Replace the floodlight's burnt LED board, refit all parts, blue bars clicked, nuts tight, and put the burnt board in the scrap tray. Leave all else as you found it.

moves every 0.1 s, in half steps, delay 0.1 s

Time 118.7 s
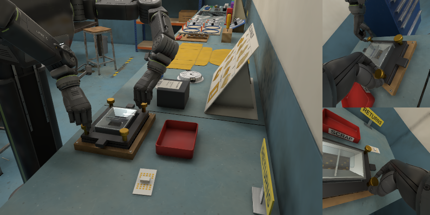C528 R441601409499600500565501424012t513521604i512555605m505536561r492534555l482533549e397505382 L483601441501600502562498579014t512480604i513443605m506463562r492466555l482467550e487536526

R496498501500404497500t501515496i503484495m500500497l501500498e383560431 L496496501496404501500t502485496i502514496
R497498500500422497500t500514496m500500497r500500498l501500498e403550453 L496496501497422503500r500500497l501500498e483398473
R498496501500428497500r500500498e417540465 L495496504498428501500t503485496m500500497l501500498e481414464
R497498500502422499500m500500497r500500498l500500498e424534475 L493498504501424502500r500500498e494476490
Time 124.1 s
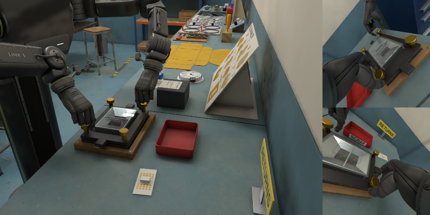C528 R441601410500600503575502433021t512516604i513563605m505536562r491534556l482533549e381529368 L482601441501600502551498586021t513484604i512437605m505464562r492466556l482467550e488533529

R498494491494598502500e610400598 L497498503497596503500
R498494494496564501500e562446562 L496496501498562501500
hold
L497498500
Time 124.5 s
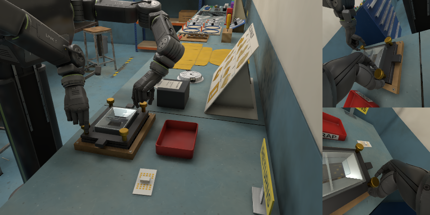C528 R441601409501600500525500403021t512516604i513563605m505536562r491534556l482533549e402509384 L482601441499600500590501543021t513484604i512437605m505464562r492466556l482467550e486540518

hold
hold
hold
hold
R496498501500496500500t500503500i500497500e501494504 L498498501499496498500t500496500i500504500
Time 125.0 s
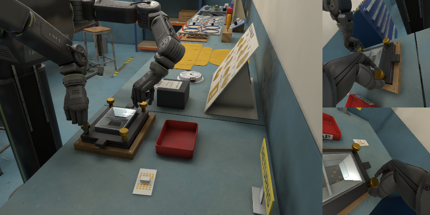C528 R441601408500600500523500403021t512516604i513563605m505536562r491534556l482533549e403509384 L482601441500600500591500542021t513484604i512437605m505464562r492466556l482467550e486540518

R496498501500494500500t500504500i500496500e501488507 L497498503499494498500t500495500i500505500
R496498501500494500500e501488507 L497498503500494500500i500505500
Rt500504500i500496500e501492504 L497498503500496500500t500496500i500505500
R498498501500496500500i500496500 L498498501500496500500t500496500i500505500
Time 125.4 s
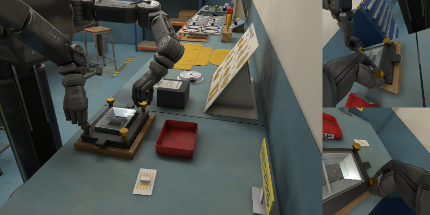C528 R441601408500600500526500403015t512520604i513559605m505536562r491534556l482533549e403507385 L482601441500600500590500545014t513479604i513442605m505464562r492466556l482467550e486539519

R498498501500488500500t500503500i500496500e499488506 L498500501500488500500t500501500i500505500
R498500501500460500500t500498500i500496500 L498500501502460499500t500497499i500504499
R498500501500426500500i500496500 L498500501502426499500t500491497i501509497m500500499r500500498l501500499
R498498501500394500500t500504499i500497499e416514437 L500500503502392499500t501485496i502514495m500500497l501500498e507456567
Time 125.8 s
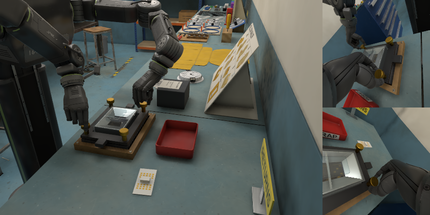C528 R441601408500600500538500407014t512520604i513556605m505536562r491534556l482533549e402506386 L482601441500600501583499555012t512479604i513444606m505464562r492466555l482467550e487539520

R497498503500376500500t501511498i501492498m500500498r500500498l500500499e378544409 L500498500499376498500t502485496i502515495r500500497
R496498501500386500500t501516496i502486495m500500497l500500498e369560411 L498498501497384500500m500500497l500500498
R496498498500404497500t501513497r500500497e381558432 L497498500496404501500m500500497r500500498l500500498
R499498498500422497500t500512497i503484495m500500497l501500498e401550453 L498498501496422501500r500500498
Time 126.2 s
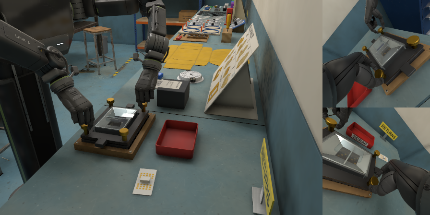C528 R441601409499600500586501449010t514524604i512556605m505536560r491534554l482533548e386510374 L482601441501600502532498595011t513478604i513445605m505464558r492466552l482467547e487529530

R500498500500428497500r500500498l501501498e415542467 L497498503498430501500i502513496m500500497r500500498l501500498e479410463
R497498500502424499500m500500497r500500498e424536475 L494500502500426503500e493472488
R497498500500414500500r500500498l500500498e438522484 L494500502500414503500m500500498r500500498l500499498
R497498503500406500500e458502493 L498498501498404501500
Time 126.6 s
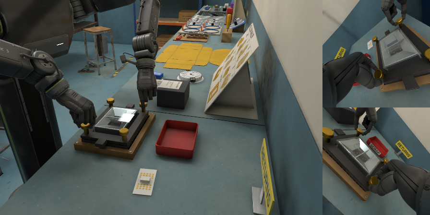C528 R441601408499600500600501491010t514524604i513556605m505536557r492534552l482534546e371517367 L482601442500600502490498600011t511477604i513445605m505464555r492466550l483467545e485515526

R497498503502410499500t499512497i502485496m500500498r500500498l500500498e488478505 L500496500496406498500t505486496i502514496m500499498r500499498
R497498500502420499500e508470509 L500496500497416497500
R499498498502428499500e514482507 L500496500499424498500
R502498499500430497500i502484495m500501498r500501498l500501499e505522496 L499498498499426498500m500499499r500499499l500499499
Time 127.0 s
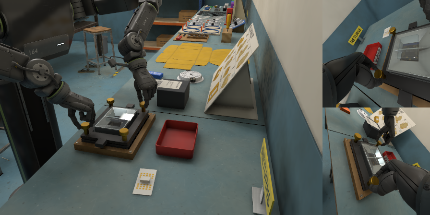C528 R440601409499600499591501541009t512525604i513557606m505536555r492534550l482534544e366516367 L482601442499600500443499582011t511477604i513445605m505463553r492465548l482466544e487522527

R502500499502418499500e494574484 L497498500500412500500e494510440
R500500500503400500500e500602482 L497498500502396499500e483486410
R497498500504380502500 L496500498503378500500e464456379
R497498500504366502500 L497500500503368500500e442432358
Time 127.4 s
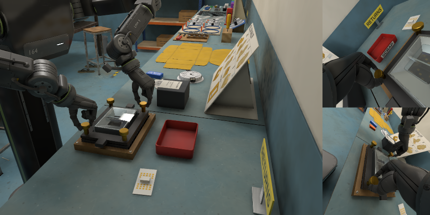C528 R441601408499600498561502579010t514524604i513557605m505537553r492535548l482535543e366523365 L482601442499600500410499543012t511477604i512445605m505462552r492465548l482465543e486524519

R497498503504366499500 L497498500502368499500e428430360
R497498503503380500500 L497498500503380497500e426448377
R497498503503410500500e573506519 L497496500502408499500e441466414
R498498501501448502500 L497498500502444499500t505486497r499499499
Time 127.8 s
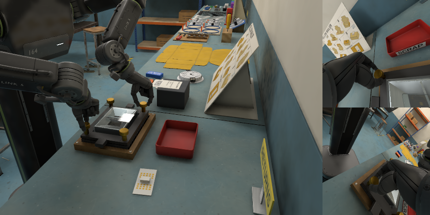C528 R441601408501600499492501600010t512525604i512558605m505537553r492535548l482535543e377531367 L482601442500600500404499473012t511477604i512445605m505462552r492465548l482465543e476513497

L497498500
hold
Rt501510497i503482495r500501499 Lt506485496
hold
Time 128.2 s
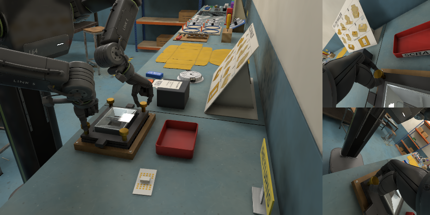C528 R441601408501600500476500597010t512525604i512557605m505537553r492535548l482535543e382531368 L482601442500600500409500457012t511477604i512445605m505462552r491464547l482465543e471511491

Ri503483495 L498498501500500500500
hold
hold
hold
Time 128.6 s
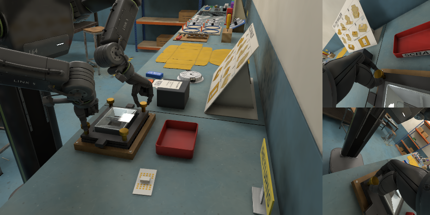C528 R441601408501600500476500597010t512524604i513557605m505537553r492536547l482535543e382531368 L482601442501600499409500458012t512477604i512445605m505462552r491464547l482465543e471511491

R498498501501506502500t501509497i501486496 L499500498501506502500t505487497i502511497
R498498501501518502500t500504499i500494499 L499500498501518502500t502495499i501505499
R497498500500548500500t500499500i500501500 L499498498501546502500t500501500i500499500
R498498501498580501500i501501500e443490485 L499500498501578502500t500501500i500499500
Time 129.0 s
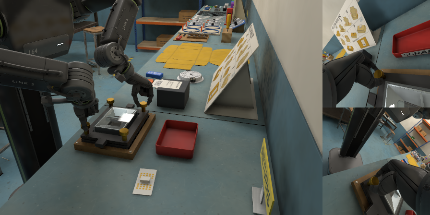C528 R441601408501600500485500599012t511524604i513558606m505537553r492536547l482535543e380531368 L482601441500600499406500467013t511478604i512444605m505462552r491464547l482465543e472510492

R498500501498610501500t501498500i501501500 L497500500501608502500t500502500i500498500e543502576
R498500501500628500500t500497500i500501500 L497500503501626502500t500502500i500498500e561526608
R500498503502628499500t500494500i500502499e421480490 L497498505500626500500t500504500i500496500e569550627
R499496506502622499500i500502499m500499504r500498502l500499503e437482493 L499498506499618498500t501504500i500496500m500501504r500500503l500500502e554548621
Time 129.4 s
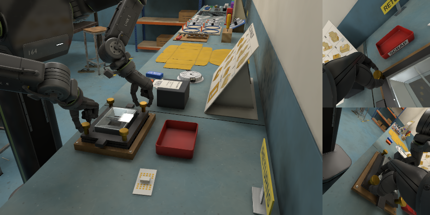C528 R440601408500600498541502591016t512521604i513562606m505537553r492536547l482535543e371528365 L482601441499600501403499523016t511481604i512442605m505462552r491464547l482465543e477510501

R498494507504612499500t501496500m500499506r500498505e449500495 L498498504497612500500i500496500m500501505l500502504e540546610
R499494506503608497500i499502500m500499507r500499504l500499505e458522496 L500498503498608501500m500500505r500502506l500501503e526530593
R499496506503606497500i499502500m500500505 L500500503498608501500m500500505r500501503l501502504e518530581
R503498503500600497500m500500503r500500502l501499503 L501500502500598500500m500500505r500500503l501501503e513524565
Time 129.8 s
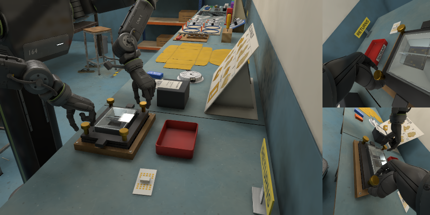C528 R440601408498600499591502541020t512517604i513563605m505536560r492534552l482533548e359529364 L482601441500600501443499582022t512484604i512437605m505463558r491465552l482466547e485517523

R503498500500588497500i499500500l501499502 L501500502497586500500m500501504r500500502
R503496500500578497500i500499500m500500501r500500502l500500501 L501498502498576501500m500500502
R503496500500570497500r500500502l500500501 L500498503498570501500m500500501l500500501e490462485
R501496502499570498500 L503496500497568500500r500500501
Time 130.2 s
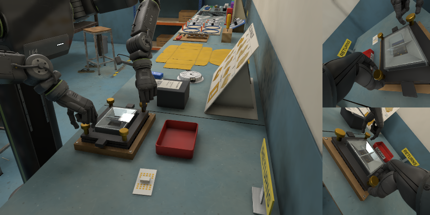C528 R440601408499600500600501499020t512517604i513564605m505536562r492534554l482533549e360533364 L482601442500600502482498598022t512484604i512437605m505464562r491465554l482467549e486518527

R500498500499572498500r500500502 L502496499497570500500
R500498503499576498500 L502498499499574498500r500501501
R501500504500580500500e578498513 L498498504500580500500e514576523
R501500510501590502500e622430531 L498498504498592501500e513598503
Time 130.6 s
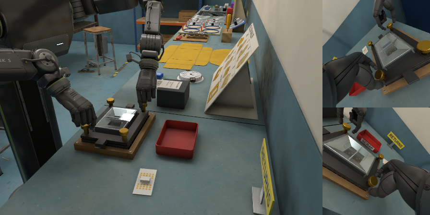C528 R441601408500600500591500458020t512517604i513563605m505536562r492534556l482533550e367536365 L482601441501600501522498598022t512484604i512437605m505463562r491466555l482467550e486521529

R499500506501604502500e666358568 L497498503498606501500
R499498498498612501500e673332598 L497498503498614501500
R498496491494612502500e645358608 L498498504498610501500
R496494493494592502500e599410587 L497498503498590501500
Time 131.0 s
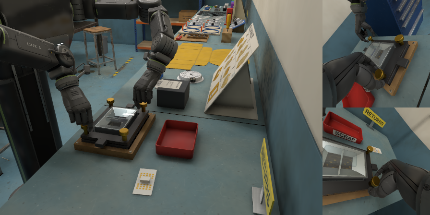C528 R441601409500600502553502415020t512517604i513563605m505536562r492534556l482533550e390520373 L483601441501600501573499568022t512484604i512437605m505463562r491466555l482467550e487535526

R496494495497556503500e555454556 L496498501498556501500
R496496498498526501500
hold
hold
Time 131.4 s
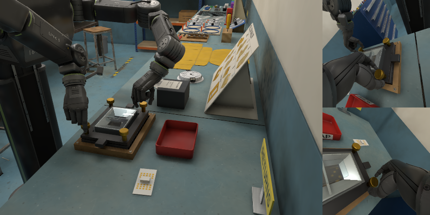C528 R441601408500600500523500403020t512517604i513563605m505536562r492534556l482533550e402509384 L482600441500600500591500542022t512484604i512437605m505463562r491466555l482467550e486539518

hold
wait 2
R498500501500496500500t500504500i500496500e500494503 L497498500500496500500t500495500i500505500
R498498501500492500500e501488507 L498498501500492500500
Ri500496500e501488507 Lt500495500i500505500
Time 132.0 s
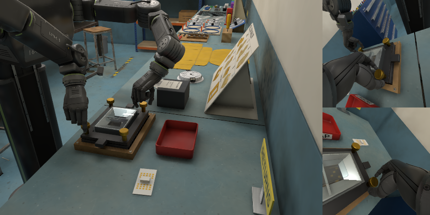C528 R441601408500600500523500403019t512517604i513562605m505536562r492534556l482533550e403509384 L482601441500600500591500542020t512483604i512438605m505463562r491466555l482467550e486539518

Rt500503500i500496500 Lt500496500i500505500
R498500501500496500500e501492504 L498500501500496500500t500496500i500505500
R498500501500488500500t500503500i500496500e499488506 L497500500502488499500t500496500i500501500
R498500501500460500500t500498500i500496500 L498500501502460499500t501496499i501506499
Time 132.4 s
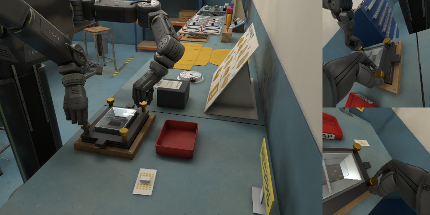C528 R441601409500600500526500404013t513521604i513558605m505536562r492534556l482533550e403507385 L482600441500600500589500545013t512478605i512442606m505463562r491466555l482467550e486539519

R498498501500426500500i500496500 L498500501500426500500t501490497i502511497m500500498r500500498l501500498
R497498500502394499500t500503499i500497499e413514437 L498500501500394500500m500500497e506460570
R497498503502376499500t501510498i501492497m500500498r500500498l500500498e378546409 L498498501499376498500t502489497i501512496r500500497
R497498503500386497500t501516497i502487496m500500497l501500498e372562412 L496498501497386500500t503488497i501513496m500500497l501500498
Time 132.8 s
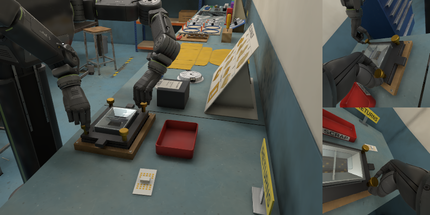C528 R441601408499600500557501418014t513520604i513556605m505536562r492534556l482533550e397505382 L483601441501600501569499573011t511477604i513444605m505463560r491466554l482467548e487536526

R497498500500406497500t501513497i503486496r500500497e383560431 L496496501497406500500t503487496i502514495r500500498
R497498500499424498500t500512497i502485496m500500497l501500498e405550454 L496498501497424503500t503486496i502513496m500500497r500500498l500500498e483402473
R500498500499432498500m500500497r500500498e419540469 L497498503498432501500t504485496r500500498l500500498e480410460
R497498500500428497500r500500498l500500498e428534476 L493498504501430502500m500500497r500500498e490462485
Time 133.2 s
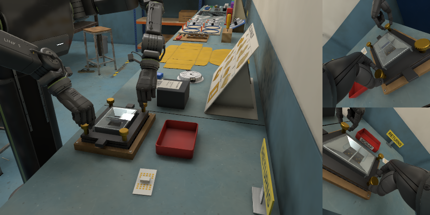C528 R441601409499600500593501464010t514523604i513556605m505536559r492534553l483533548e377514370 L483601441501600501516499599011t511478604i513446605m505463557r492466552l483467546e486520528

R497498500502418499500m500500497r500500498l500500498e436524483 L494498502500420500500e505522509
R497500500500408500500e453508490 L496498501499408498500m500500498r500499498l500499499
R497498503500410500500m500500498r500500498l500500498e484482503 L499496498496406498500
R497498500502418499500e504470507 L499496498496414498500
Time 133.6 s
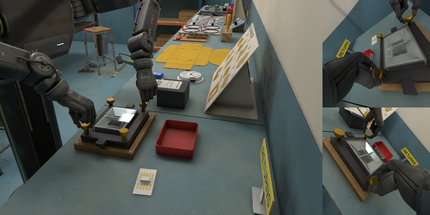C528 R441601409499600499600501509010t514523604i512556605m505536555r492533551l482533546e366518366 L482601442499600502473498596010t509476604i513444605m505463554r492466549l482467545e486518528

R499498498502426499500t499511497m500501498r500501498l500501498e515476508 L499496498497422497500t507487496m500499499r500499499l500499499
R500498497502430499500e506512498 L499496498500428497500
R502500499500420500500e496564485 L497498497502418499500e494508440
R499500498500402500500e497598481 L496498495502400499500e484488412
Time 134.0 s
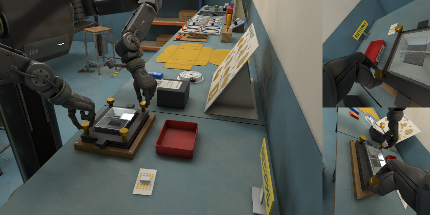C528 R441601409499600499585501553010t513524604i512556605m505537553r492534549l482534543e367515367 L482601442499600500432499573011t511477604i513444605m505462553r492465548l482466543e487524525

R497498500503384500500i503485495r499501499l500501500 L496498495502382499500r500499499l500499499e467460382
R496498498506370501500 L496498495502370499500e445438359
R497498500506366501500 L497498497502368499500e429430359
R498498501504376502500 L497498497503378497500e425444372
